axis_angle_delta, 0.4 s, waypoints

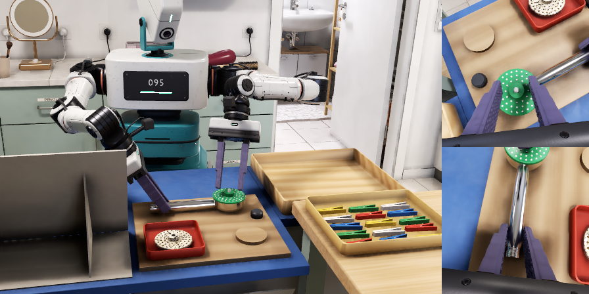R 595 50 35, -9 52 -85, 99 17 0, 25. L 568 214 76, 52 -10 -85, -19 -98 0, 44. Base. Camera 1777 137 634, -93 4 -35, 4 100 2

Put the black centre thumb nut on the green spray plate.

right position: 0.0 0.0 -0.2; rotation: 0.29 0.40 0.87 0.6; gripper: 0.0
left position: 1.6 2.3 1.5; rotation: 0.03 0.86 0.50 12.1
base: 0.0 0.0 0.0
